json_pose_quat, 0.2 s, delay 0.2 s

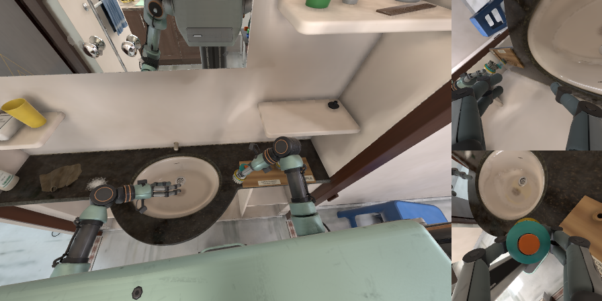R 432 -130 982, 9 55 -83, 56 -72 -41, 36, tips 0 -26 145, 12 27 146, -12 27 147. L 421 181 963, 29 -79 -54, 56 60 -58, 79, tips 0 49 145, 12 -48 146, -12 -47 146. Base. Camera 124 -9 1604, 57 -8 -82, -14 -99 0
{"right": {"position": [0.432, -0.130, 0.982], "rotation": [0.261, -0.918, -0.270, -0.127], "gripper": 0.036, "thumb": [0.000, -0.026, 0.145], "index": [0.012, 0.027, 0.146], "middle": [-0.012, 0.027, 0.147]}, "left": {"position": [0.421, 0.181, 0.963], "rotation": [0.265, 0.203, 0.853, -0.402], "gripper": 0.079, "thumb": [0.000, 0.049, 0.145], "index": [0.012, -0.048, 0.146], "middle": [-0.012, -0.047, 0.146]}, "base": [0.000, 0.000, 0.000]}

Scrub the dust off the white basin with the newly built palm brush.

{"right": {"position": [0.436, -0.152, 0.965], "rotation": [0.181, -0.854, -0.471, -0.128], "gripper": 0.021, "thumb": [0.000, -0.002, 0.136], "index": [0.012, 0.008, 0.141], "middle": [-0.012, 0.006, 0.140]}, "left": {"position": [0.421, 0.228, 0.951], "rotation": [0.235, 0.195, 0.915, -0.264], "thumb": [0.000, 0.048, 0.145], "index": [0.012, -0.047, 0.146], "middle": [-0.012, -0.048, 0.146]}}
